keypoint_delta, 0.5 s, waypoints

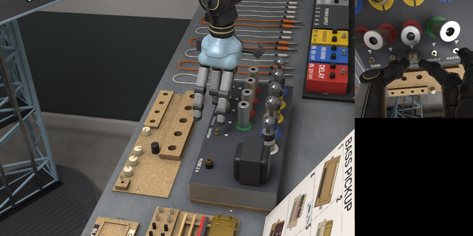R 65 771 1135, 0 100 0, -41 0 -91, 17, tips 0 -21 175, 30 95 176, 0 19 177, -30 96 176. Camera 867, -4 59 80, 100 7 0

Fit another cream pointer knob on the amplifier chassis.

R401498493527500487471499513t500494501i500528482m500504500r500527483
